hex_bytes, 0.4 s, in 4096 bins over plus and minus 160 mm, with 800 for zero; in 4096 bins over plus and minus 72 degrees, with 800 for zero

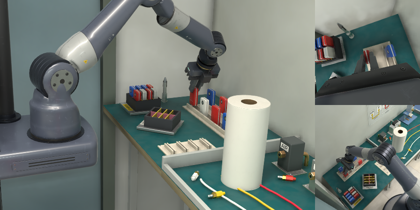R 156 588 1816, -21 85 49, 92 0 38, 15. Base. Camera 677, 1 34 94, 100 -3 0

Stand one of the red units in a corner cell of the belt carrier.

7885735E37B2813932E68800800800
